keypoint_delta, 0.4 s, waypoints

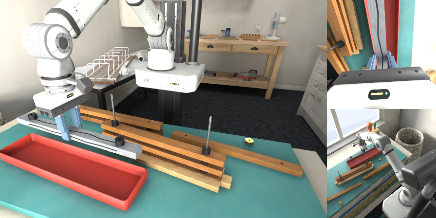R -238 278 413, 0 100 1, -39 1 -92, 29. Base. Camera 429, 0 45 89, 100 -1 0

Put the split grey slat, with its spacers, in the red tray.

R472562494486500473510500527
